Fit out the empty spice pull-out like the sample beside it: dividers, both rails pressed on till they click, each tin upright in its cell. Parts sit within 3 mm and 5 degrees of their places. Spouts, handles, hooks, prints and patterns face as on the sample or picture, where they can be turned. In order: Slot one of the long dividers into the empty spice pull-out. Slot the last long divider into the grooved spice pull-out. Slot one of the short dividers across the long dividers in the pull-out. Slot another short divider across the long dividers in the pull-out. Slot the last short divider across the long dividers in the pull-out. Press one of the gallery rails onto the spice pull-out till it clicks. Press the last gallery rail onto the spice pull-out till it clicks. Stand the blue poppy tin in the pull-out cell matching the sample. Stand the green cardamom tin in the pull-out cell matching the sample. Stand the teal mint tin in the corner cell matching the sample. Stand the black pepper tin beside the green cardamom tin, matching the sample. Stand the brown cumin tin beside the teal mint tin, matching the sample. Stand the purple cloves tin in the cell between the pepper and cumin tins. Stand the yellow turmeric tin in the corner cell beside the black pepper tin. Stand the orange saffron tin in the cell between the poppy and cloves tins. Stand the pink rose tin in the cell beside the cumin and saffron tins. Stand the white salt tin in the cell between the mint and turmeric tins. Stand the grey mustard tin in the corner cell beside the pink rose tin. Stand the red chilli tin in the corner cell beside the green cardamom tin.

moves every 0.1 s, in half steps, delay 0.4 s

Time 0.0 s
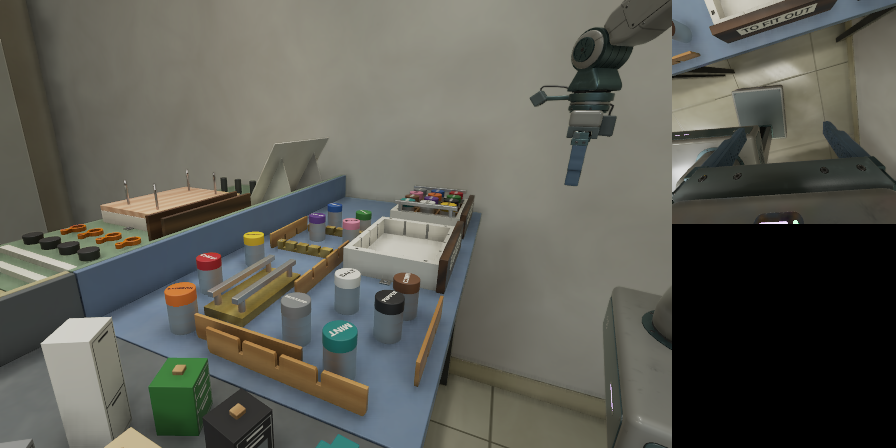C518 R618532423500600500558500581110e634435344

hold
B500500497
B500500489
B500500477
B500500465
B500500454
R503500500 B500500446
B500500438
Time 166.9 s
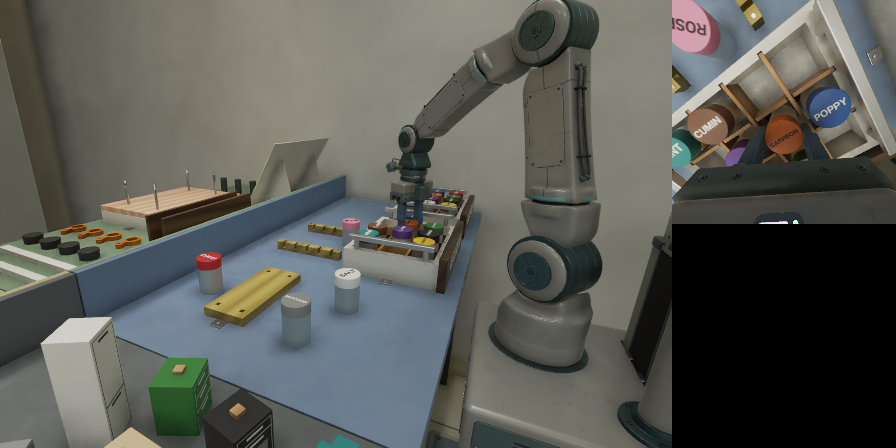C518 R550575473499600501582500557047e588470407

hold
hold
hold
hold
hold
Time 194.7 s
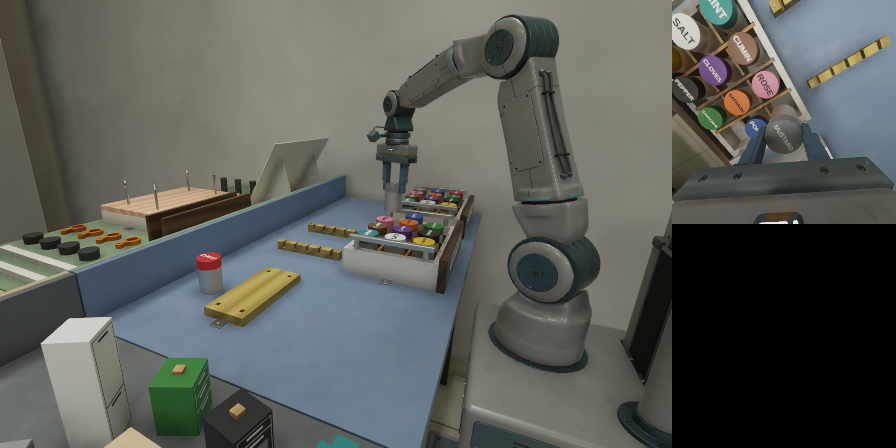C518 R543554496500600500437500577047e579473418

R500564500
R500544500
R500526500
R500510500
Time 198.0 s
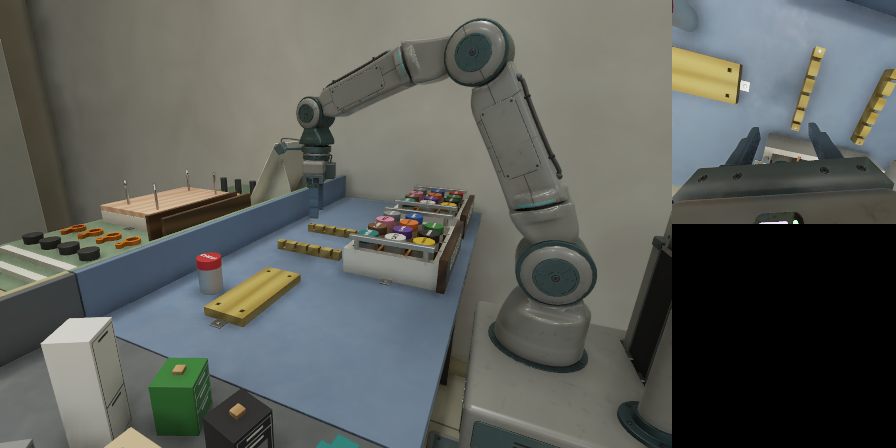C518 R487561456500600500514500599069e560477410

R413500438501538502503
R413500440500538500500
R413500438500540500500
R413502438498540501500
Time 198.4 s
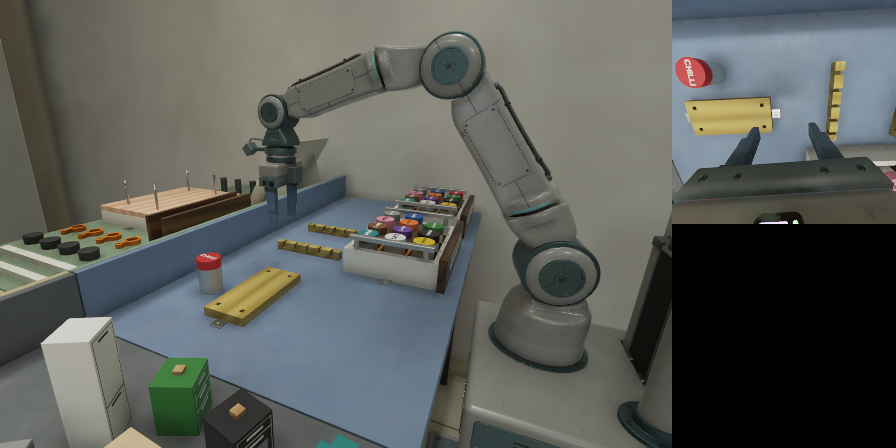C518 R468561442500600500542500591069e549483408

R416504441499536503500
R429516451501528502500
R445524460500520500500
R469528476
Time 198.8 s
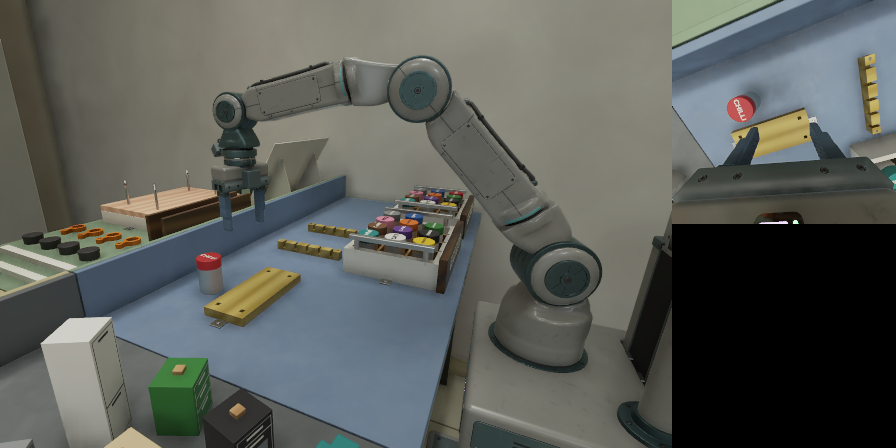C518 R449561429500600500566500575072e535492403

R489524494
R500512500501500502500
hold
hold
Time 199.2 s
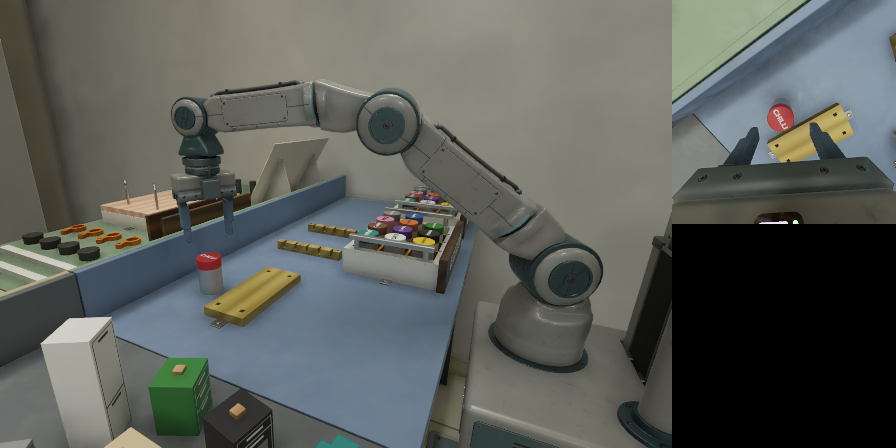C518 R435564418500600500579500561072e522504400

R501500502
hold
hold
R501510502
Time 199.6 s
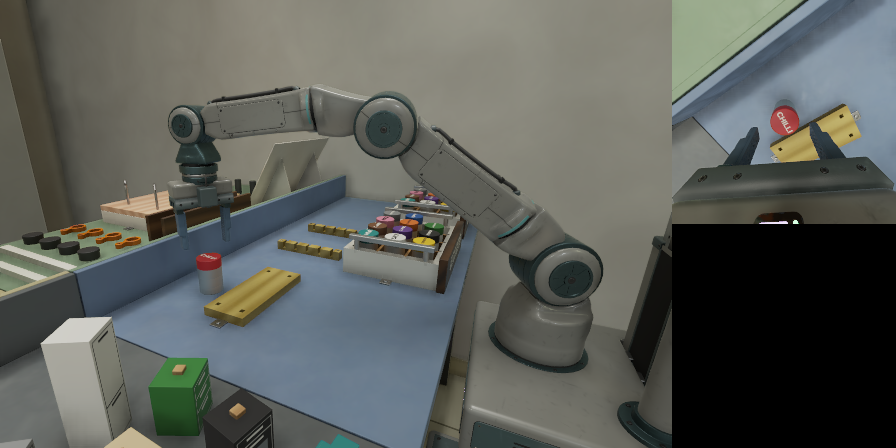C518 R435567418499600500579500561072e521505399

R501524502
R500544500
R502554499
R500546500498500501500
R500530500
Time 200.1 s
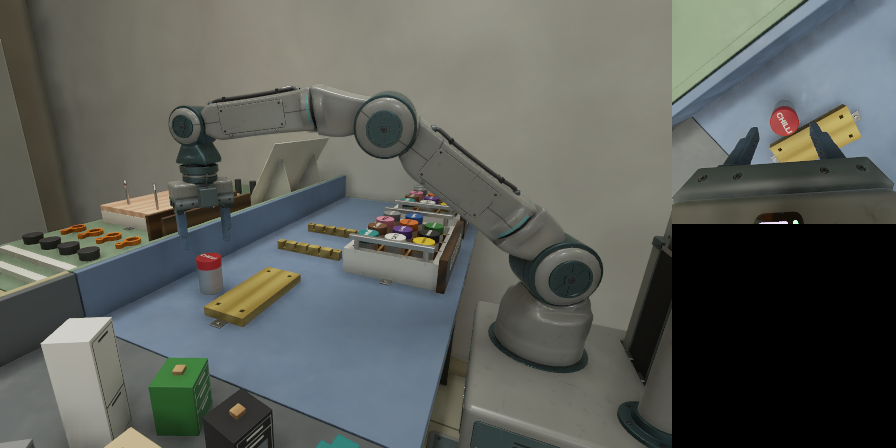C518 R435568418499600500579500561072e521505399

R501514502
R500504500
hold
R500500500500500500460
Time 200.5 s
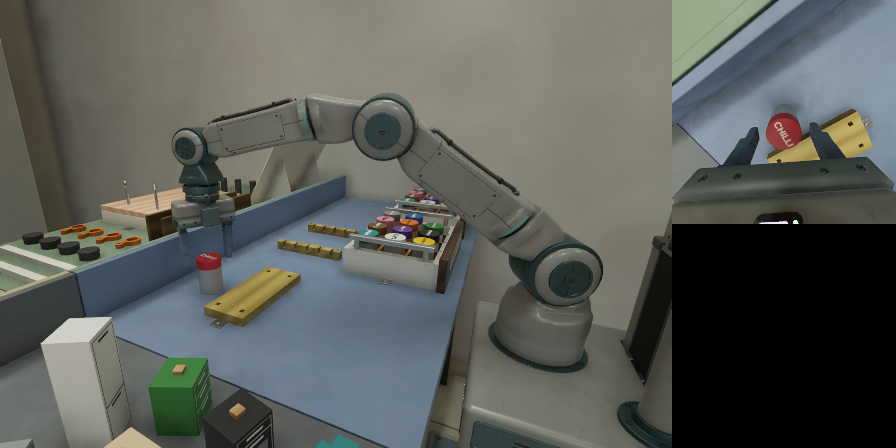C518 R435577418499600500579501561072e521506399

R500500500500500500460
R501500502500500500460
R501500502500500500490
R500500500500500500490
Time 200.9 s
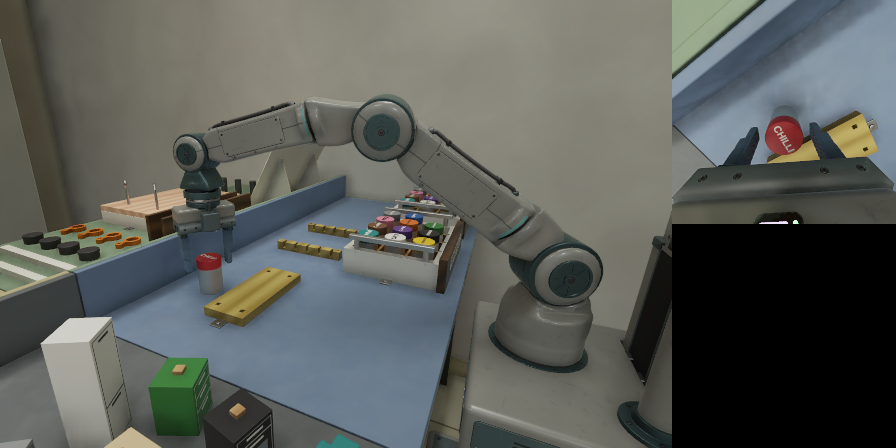C518 R435579418499600500579501561072e520507399

R500500500500500500490
hold
hold
hold
hold
